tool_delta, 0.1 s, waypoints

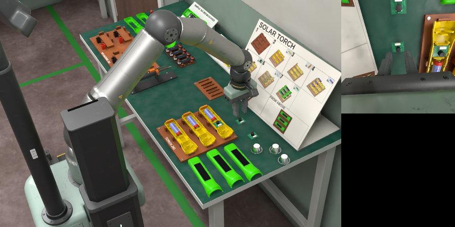R 152 1158 1307, 0 100 0, -87 0 -49, 26. Camera 1206, -6 66 75, 100 9 0

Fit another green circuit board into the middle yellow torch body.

R499500513
